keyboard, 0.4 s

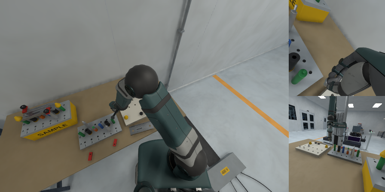R -225 746 397, 1 100 1, -74 0 67, 6, tips 15 35 124, 24 56 125, 7 55 125. Base. Head 0 54. Camera 898, 0 81 59, 100 0 0

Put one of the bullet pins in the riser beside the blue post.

> a65 f5 s49 q8 x6
